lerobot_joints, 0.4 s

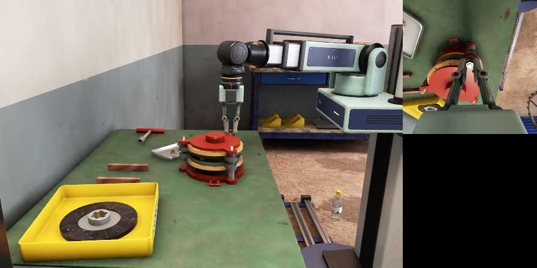R joints -31 94 40 40 0 -94 123, 515 274 112, 0 0 -100, -100 5 0, 13. Torso joints 665. Base. Camera 545 1320 401, 6 -96 -28, -100 -6 0
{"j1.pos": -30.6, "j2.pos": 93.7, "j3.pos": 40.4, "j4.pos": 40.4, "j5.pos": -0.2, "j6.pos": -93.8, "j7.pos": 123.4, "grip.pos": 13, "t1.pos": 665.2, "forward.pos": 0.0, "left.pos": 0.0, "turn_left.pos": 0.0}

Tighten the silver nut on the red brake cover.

{"j1.pos": -30.6, "j2.pos": 93.7, "j3.pos": 40.4, "j4.pos": 40.4, "j5.pos": -0.2, "j6.pos": -93.8, "j7.pos": 124.1, "grip.pos": 25, "t1.pos": 665.2, "forward.pos": 0.0, "left.pos": 0.1, "turn_left.pos": 0.0}
